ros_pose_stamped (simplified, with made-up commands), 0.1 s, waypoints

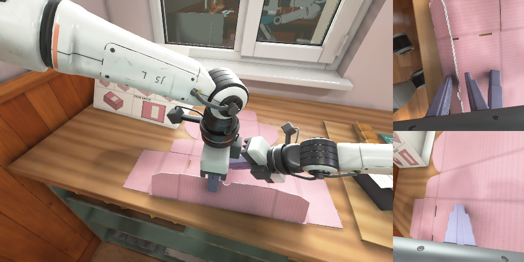R 490 -122 17, 50 56 -65, -23 -64 -73, 0. L 405 -75 63, 7 -2 -100, 96 -28 7, 28. Base. Camera 151 -8 454, 75 -7 -66, -9 -100 0
right_pose: {position: {x: 0.4899, y: -0.1216, z: 0.0173}, orientation: {x: -0.885, y: 0.211, z: -0.197, w: 0.365}}
right_gripper: {position: 0.0000}
left_pose: {position: {x: 0.4046, y: -0.0746, z: 0.0629}, orientation: {x: 0.799, y: 0.600, z: 0.022, w: 0.030}}
left_gripper: {position: 0.0281}
base: {forward: 0.0000, left: 0.0000, turn_left: 0.000}

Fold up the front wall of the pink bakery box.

right_pose: {position: {x: 0.4881, y: -0.1217, z: -0.0004}, orientation: {x: -0.892, y: 0.214, z: -0.186, w: 0.351}}
right_gripper: {position: 0.0010}
left_pose: {position: {x: 0.3756, y: -0.0619, z: 0.0629}, orientation: {x: 0.799, y: 0.601, z: 0.022, w: 0.029}}
left_gripper: {position: 0.0162}
base: {forward: -0.0006, left: 0.0001, turn_left: 0.000}
